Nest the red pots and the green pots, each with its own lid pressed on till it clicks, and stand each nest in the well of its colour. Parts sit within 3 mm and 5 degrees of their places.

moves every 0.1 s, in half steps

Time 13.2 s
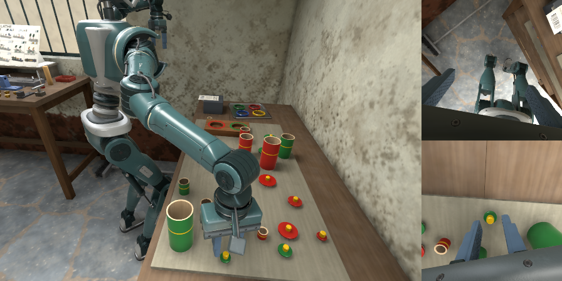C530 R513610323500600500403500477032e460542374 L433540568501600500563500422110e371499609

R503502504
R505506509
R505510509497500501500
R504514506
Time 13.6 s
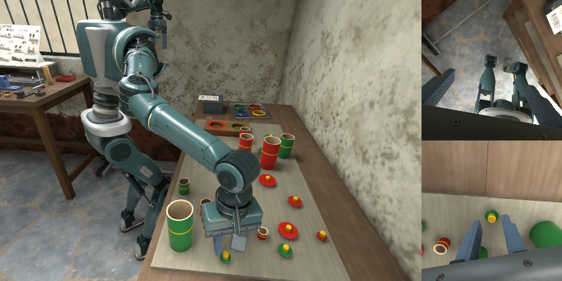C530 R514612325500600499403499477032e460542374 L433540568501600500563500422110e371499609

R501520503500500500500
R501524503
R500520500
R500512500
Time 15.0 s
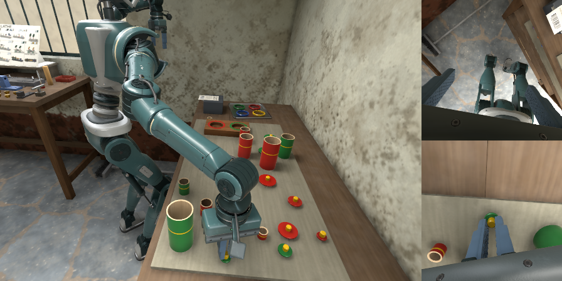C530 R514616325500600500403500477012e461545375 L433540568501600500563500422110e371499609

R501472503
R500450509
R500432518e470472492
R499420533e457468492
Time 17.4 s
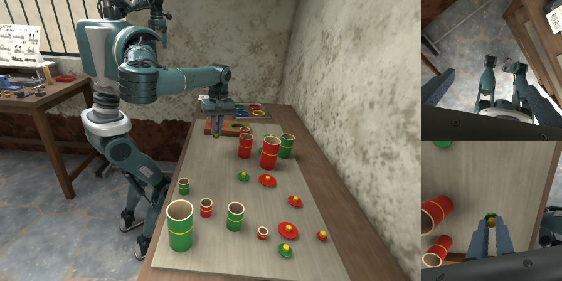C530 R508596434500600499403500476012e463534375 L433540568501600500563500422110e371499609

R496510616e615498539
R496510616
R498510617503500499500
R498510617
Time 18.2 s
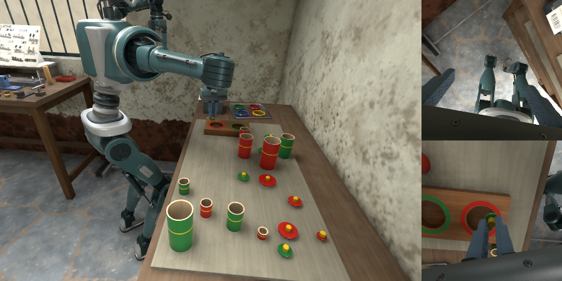C530 R506600481500600499403500476012e509533408 L433540568501600500563500422110e371499609

R495512614e562496618
R495516600
R496520585
R498518559
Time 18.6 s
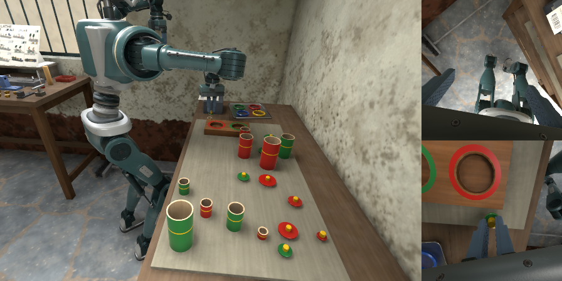C530 R505603502500600499403500476012e519534431 L433540568501600500563500422110e371499609

R499514538
R500508518
hold
hold
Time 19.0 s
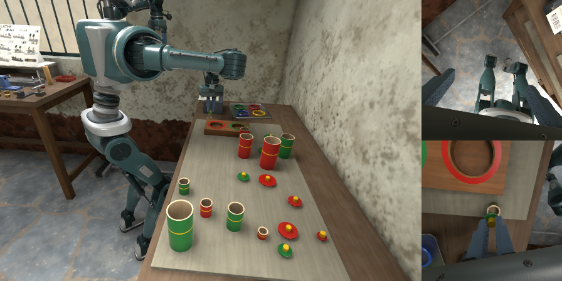C530 R504605507500600499403500476012e520535436 L433540568501600500563500422110e371499609

hold
hold
R499502497
R496504494
R495506493
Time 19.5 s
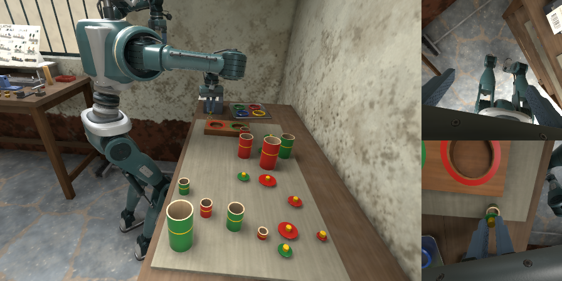C530 R504606506500600499403500476012e520535436 L433540568501600500563500422110e371499609

R496508494
R499510497
R500512500
R500510500
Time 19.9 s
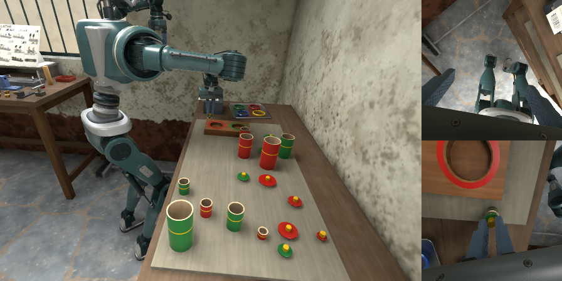C530 R504608506500600499403500476012e520536435 L433540568501600500563500422110e371499609

R500508500
R500508500
R500508500
R500508500
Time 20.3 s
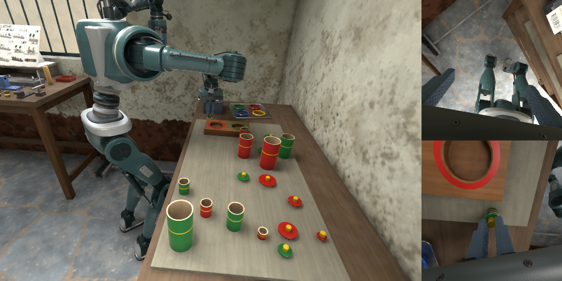C530 R504610506500600499403500476012e520537435 L433540568501600500563500422110e371499609

R500510500
R500510500
R500510500
R498512499
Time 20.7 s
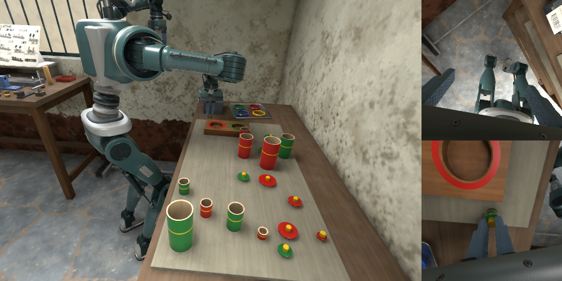C530 R504611506500600500403500476012e520537436 L433540568501600500563499422110e371499609

R499514497
hold
R501512498
hold
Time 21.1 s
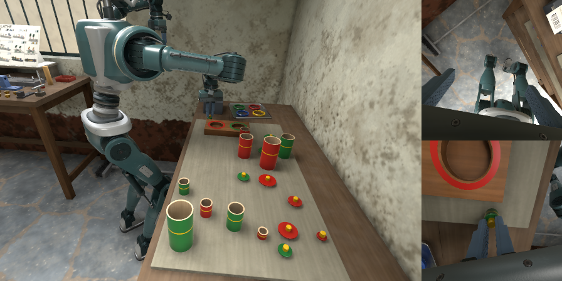C530 R504611506500600500403500476012e520537436 L433540568501600500563499422110e371499609

hold
R499498497
R499484497
R501460498
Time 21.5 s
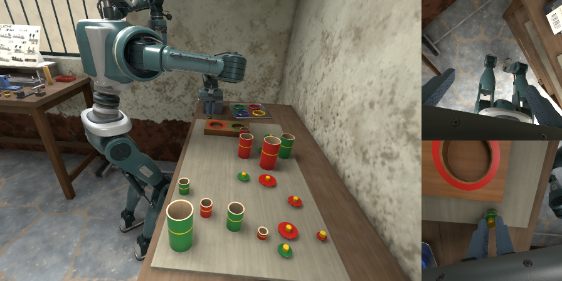C530 R503609505500600499403500476012e520537435 L433540568501600500563500422110e371499609

R502440496
R507440486
R513452469
R521468444e479482434 Le500500500
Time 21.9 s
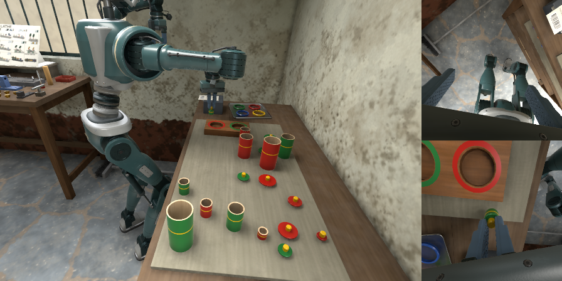C530 R505598501500600500403500476012e519533430 L433540568501600500563499422110e371499609

R526482421e469490413
R528488402500498500500e453496397
R524490396e443500394
R520492392
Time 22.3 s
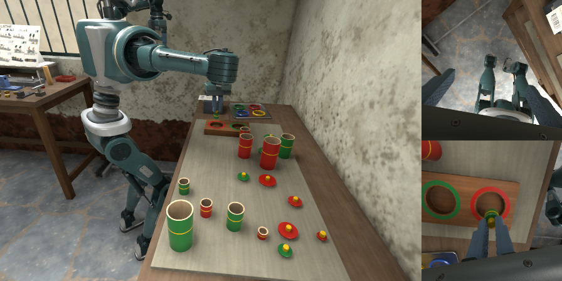C530 R511595481500600500403500475012e510531410 L433540568501600500563499422110e371499609

R516492392
R509494391
R503494390499498502500
R496494391
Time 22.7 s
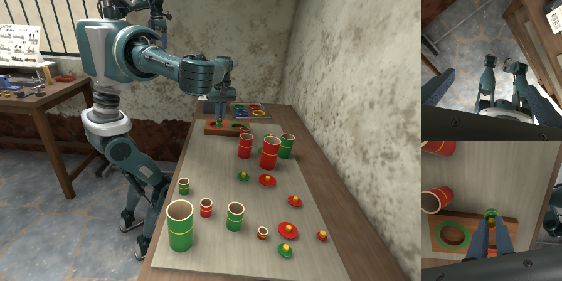C530 R513594462500600501403500475012e493533389 L433540568501600500563499422110e371498609

R489494392e392514434
R482496391e384516441
R478498391e383512453
R473498395e384510465
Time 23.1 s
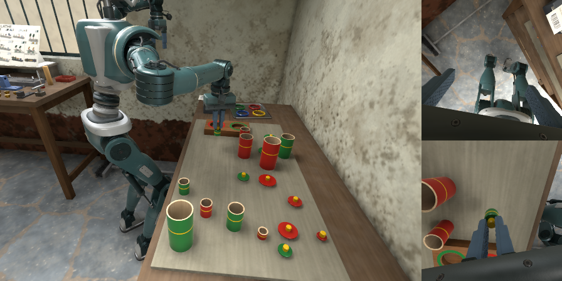C530 R510593437500600501403500474012e469536376 L433540568501600500563499422110e371498609

R468500397
R467500413
R472502426
R479504447
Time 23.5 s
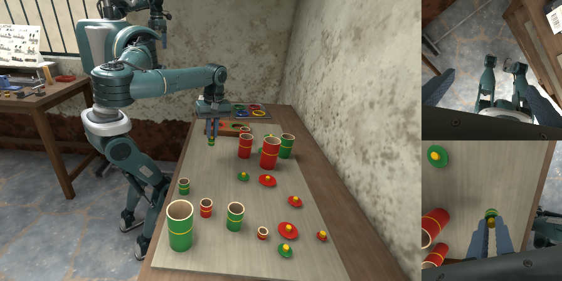C530 R504594419500600501403500474012e447536372 L433540568501600500563499422110e371498609

R486504466e463504502
R492502485
hold
hold
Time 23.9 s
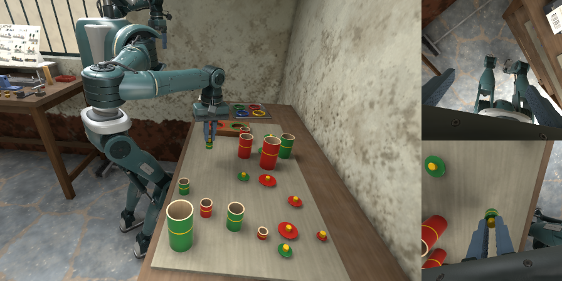C530 R503594416500600501403500474012e442536372 L433540568501600500563500422110e371498609

hold
R500500500500498500500 B500499499
B497495489
B492487472
B487479455
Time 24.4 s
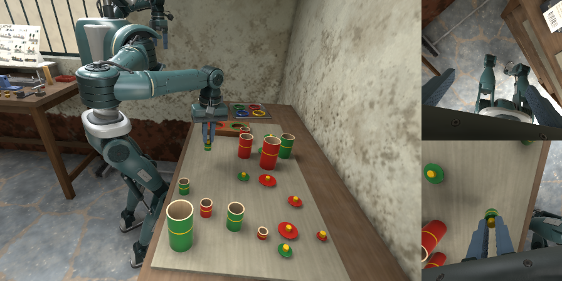C530 R500594411500600500403500477012e439536368 L436540565501600499560499420110e376498607

B483474444
B482473441
B484476447
B489483461
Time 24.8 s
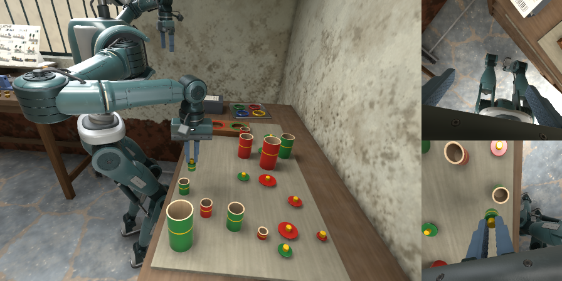C530 R488594382500600501400500493012e420536351 L449540544500600500546500411110e397498596

B495492481
hold
hold
hold
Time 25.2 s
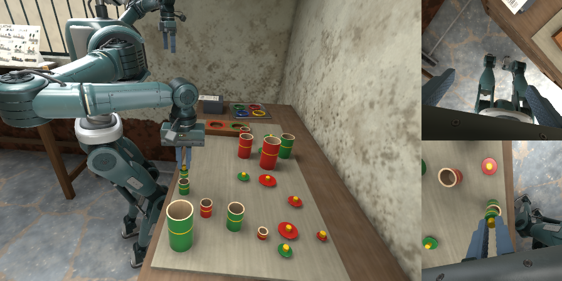C530 R485594377500600500400500496012e416536348 L451540540500600500543500410110e401498594

hold
hold
hold
R499502502
R498506504
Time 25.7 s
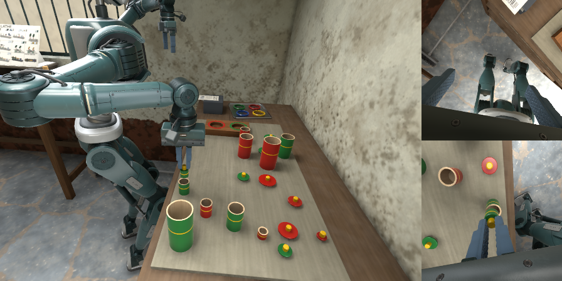C530 R485594377500600501400500496012e416536348 L451540540501600500543500410110e401498594

R497506505
R499506506
R501504503498502499500
hold
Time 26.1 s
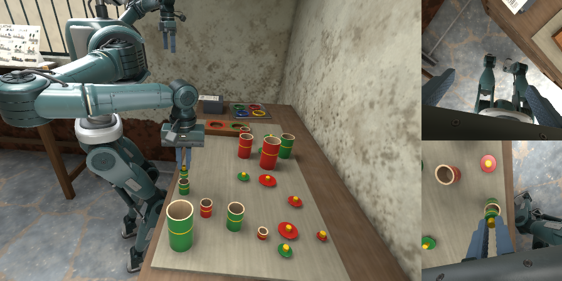C530 R484596378500600500400500497012e416536348 L451540540501600500543500410110e401498594

R500500500500500500500
hold
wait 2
R499506502
R496512503498500499500
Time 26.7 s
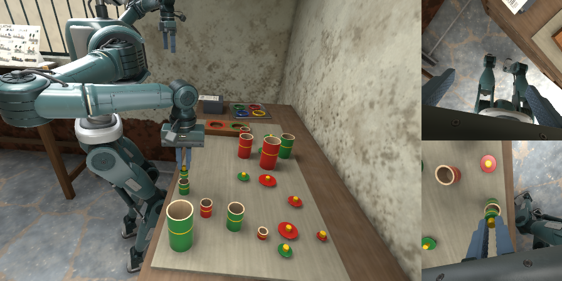C530 R484596378500600500400500497012e416536347 L451540540501600500543500410110e401498594

R497516501
R499516502
R500516500
R500514500
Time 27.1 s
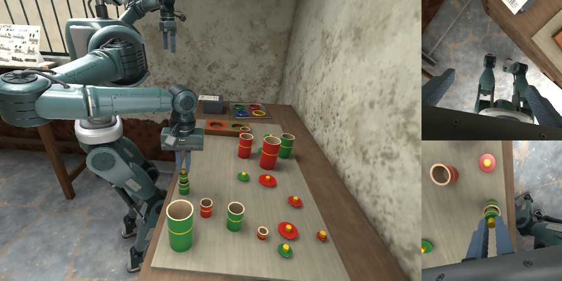C530 R484599378501600499400501497012e416536347 L451540540501600500543500410110e401498594

R500510500
R500508500
R500508500
R500512500e502508501
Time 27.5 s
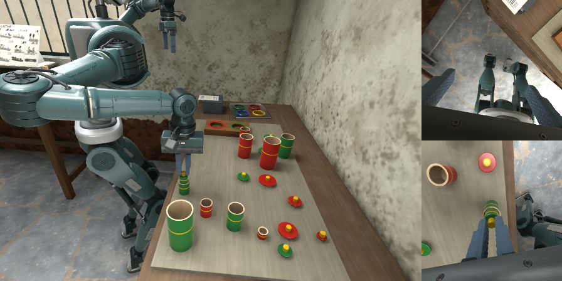C530 R484601378501600500400501497012e417536347 L451540540501600500543500410110e401498594

R500518500
R498522499
R498522499
R500520500
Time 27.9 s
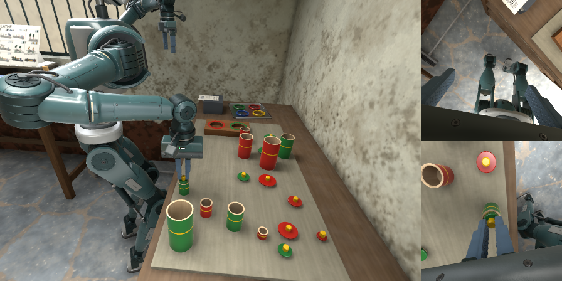C530 R484605378501600500400501497012e417537347 L451540540501600500543500410110e401498594

R500516500
R500512500
R500508500
R500506500
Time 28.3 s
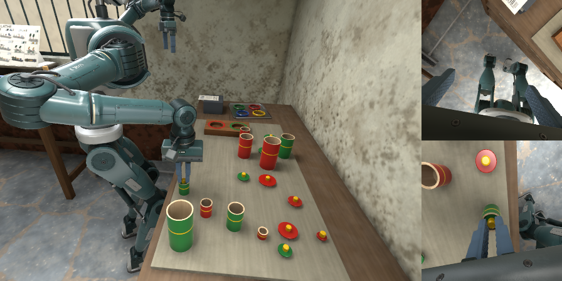C530 R484608378501600500400501497012e418537347 L451540540501600500543500410110e401498594

R500504500
hold
hold
R500502500500500500510
R500502500500500500507
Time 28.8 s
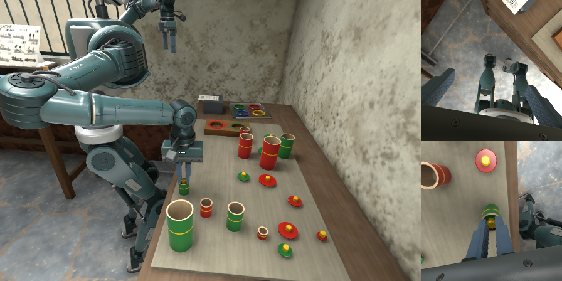C530 R484609379501600500400501497013e418537347 L451540540501600500543500410110e401498594

hold
hold
R501494498
R500484500499500502500e496504500
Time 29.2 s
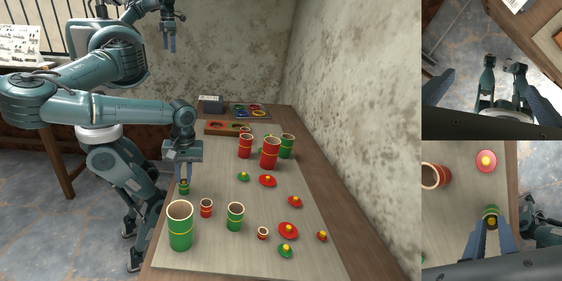C530 R484608378501600500400501497019e418536347 L451540540501600500543500410110e401498594

R503468499
R509452495
R522452482
R542464469502500501500e528502494
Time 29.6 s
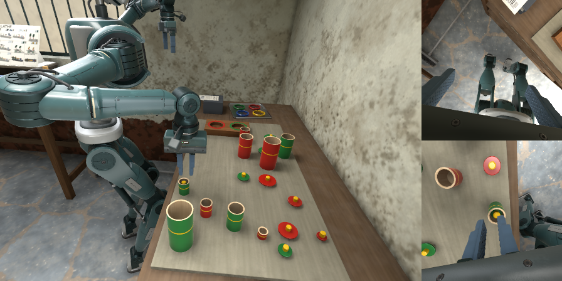C530 R487599376500600499400500497019e418536347 L451540540501600500543499410110e401498594

R561478454502500501513e546506492
R577484444e556504490
R585488437e569498492
R587492436e574496494
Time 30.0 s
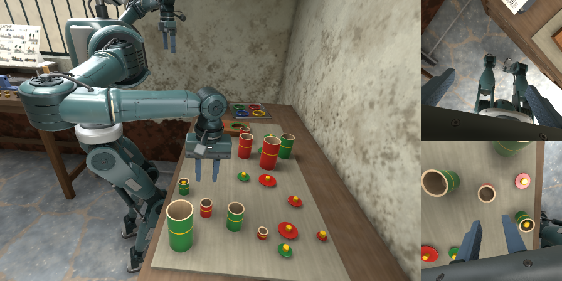C530 R503596364499600500400499497032e429537345 L451540540501600500543499410110e401498594

R586496433e577496498
R586498433e575496501
R586500433e580496506
R586502433
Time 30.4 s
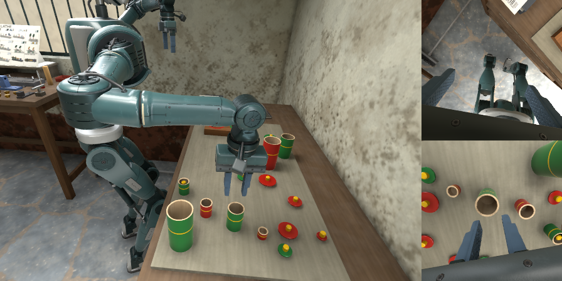C530 R522595351499600500400499497032e445536346 L451540540501600500543499410110e401498594

R586504433
R583508436
R578520441
R569538447500500500500
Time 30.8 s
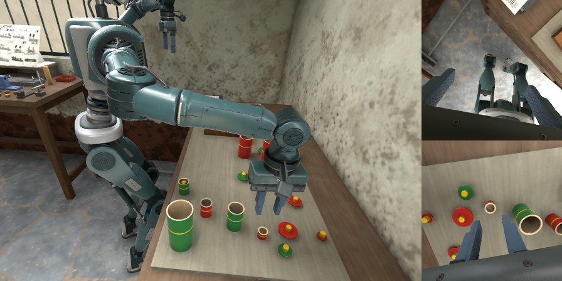C530 R539598339499600501400499497032e464533351 L451540540501600500543499410110e401498594

R558552455
R548558461
R535550470
R524536478
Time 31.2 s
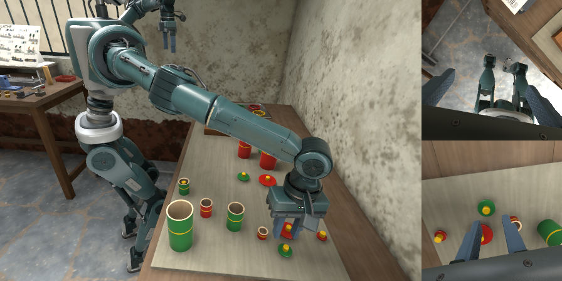C530 R548608332499600501400499497032e482534361 L451540540501600500543499410110e401498594

R513522487498498499500
hold
R501502498498500499500
hold
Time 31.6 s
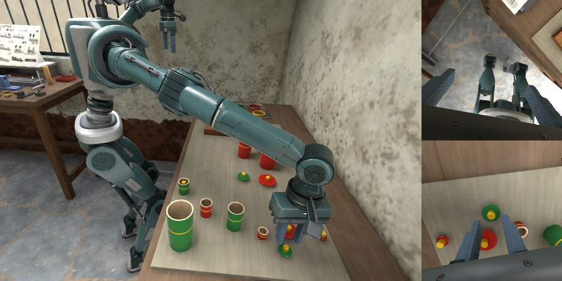C530 R550610331499600500400499496032e486536364 L451540540501600500543500410110e401498594

hold
R499508497501500498500
R501514494499500497500
R501518494
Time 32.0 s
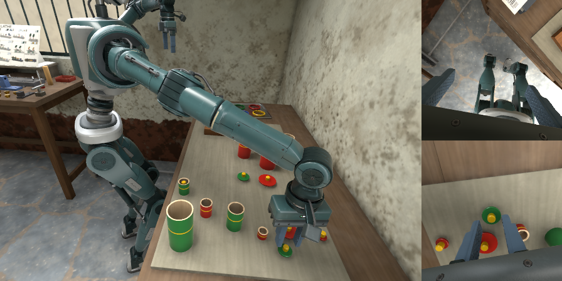C530 R550612330500600500400500496032e486536364 L451540540501600500543500410110e401498594

R501520498
R500518500
R500512500
hold
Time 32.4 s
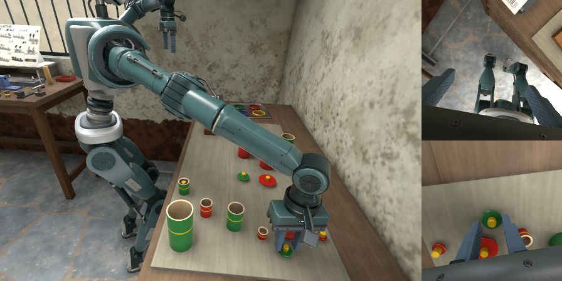C530 R550615330500600500400500496032e487538366 L451540540501600500543500410110e401498594

hold
hold
R500500500500500500468
hold
hold
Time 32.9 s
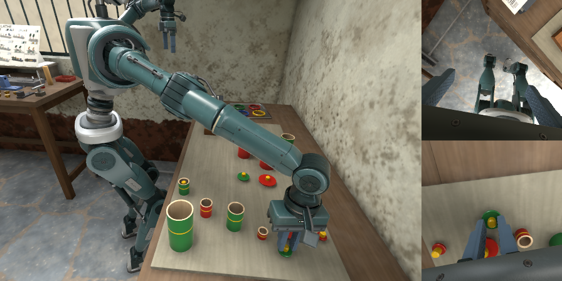C530 R550615330501600500400500496014e487538366 L451540540501600500543500410110e401498594

hold
hold
hold
R500494500
R500484500
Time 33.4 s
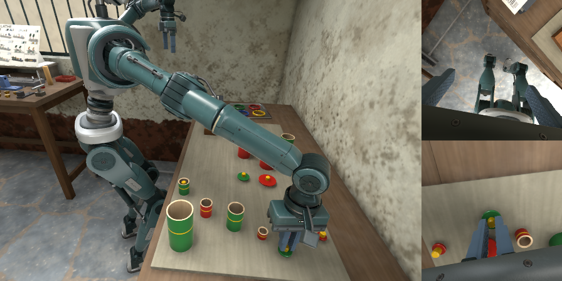C530 R550615330500600500400500496012e487538366 L451540540501600500543500410110e401498594

R500466500
R496446503
R485434513502500501500
R468432524
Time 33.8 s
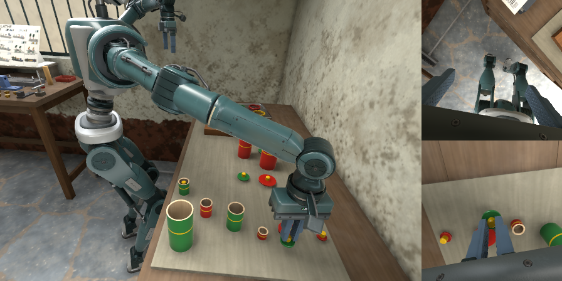C530 R549605331500600500400500496012e482533361 L451540540500600500543500410110e401498594

R450436538
R437438547
R429452554e405524462
R423472560
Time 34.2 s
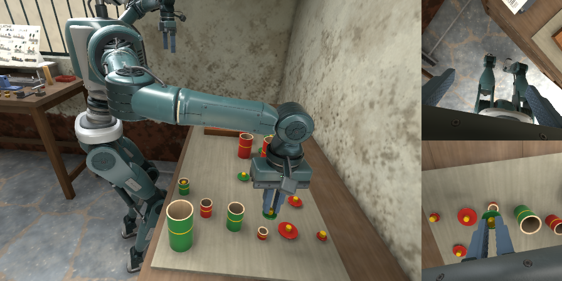C530 R536592339501600500400501496012e462534350 L451540540500600500543500410110e401498594

R419490565501502503500
R414496565
R414500567e422520491
R414502567
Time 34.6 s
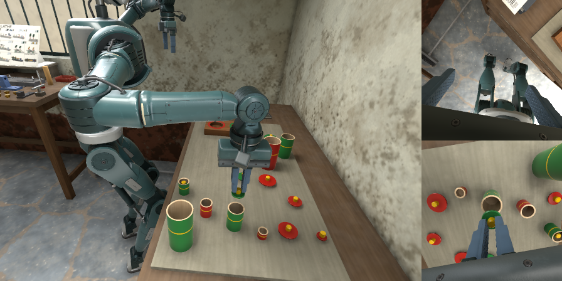C530 R519591352501600499400501497012e444539346 L451540540500600500543500410110e401498594

R415506568
R414510567e428510502
R414518567e426514506
R417526564e431512508
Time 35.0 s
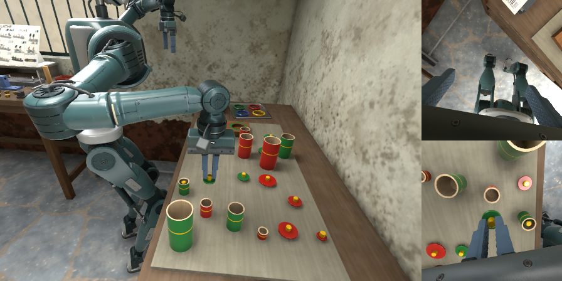C530 R501592366501600499400501497012e428542346 L451540540501600500543500410110e401498594

R424530559
R435530550
R449524540
R465518525e474504507
